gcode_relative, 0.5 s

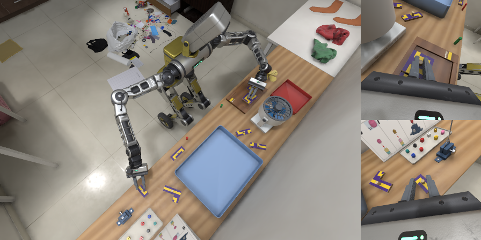R 374 -744 61, 68 -48 -56, -58 -82 0, 28. L 472 162 54, 21 -78 -58, -97 -25 -1, 10. Base. Camera 567 -647 1090, -28 30 -91, 72 69 1

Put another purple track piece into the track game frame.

T1 G91 G1 X5.0 Y-3.3 Z-8.0 A0.0 B0.0 C0.0 S28.8
T2 G91 G1 X0.0 Y0.1 Z-1.9 A0.0 B0.0 C0.0 S0.5
